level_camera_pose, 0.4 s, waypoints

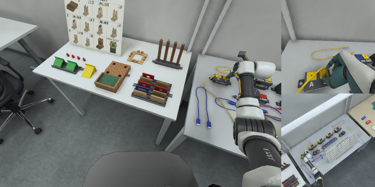R 545 558 525, -26 92 30, 77 1 63, 12, tips 15 28 124, 15 65 125, 7 44 73, -10 41 65, -21 39 59. Base. Head -1 51. Camera 1395, 0 82 57, 100 0 0
R636639381474592530577501563012t500500500i500500500m500500500r500500500l500500500 B500500500 E500500

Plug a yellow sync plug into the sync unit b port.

R635636382486598516577500563011t500501500m500500501r500499502
